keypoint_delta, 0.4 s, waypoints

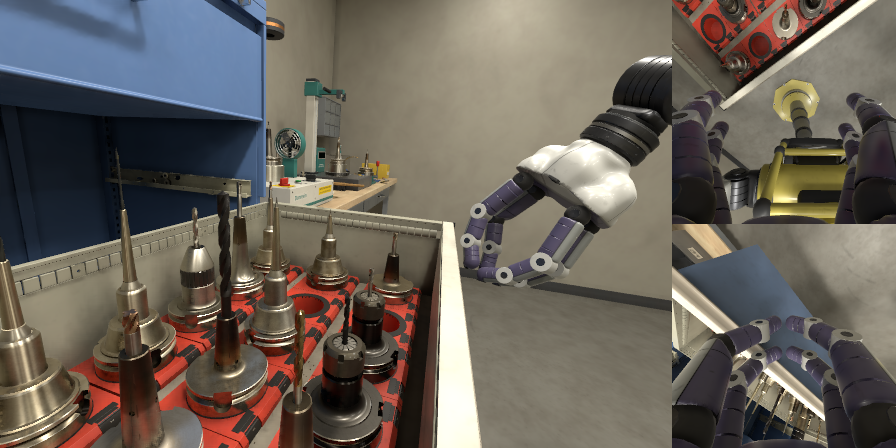R 279 184 510, -49 85 18, 41 40 -82, 6, tips 30 -16 235, 29 16 235, -29 16 234, -29 -16 235. L 102 -89 21, 0 100 0, 81 0 59, 202, tips 29 117 235, 29 -117 235, -29 -117 235, -29 117 235. Camera 310, 1 23 97, 100 -5 0

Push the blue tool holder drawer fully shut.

R485496508499498503502501496t500499500i500500500m500500500r500499500 L500500500
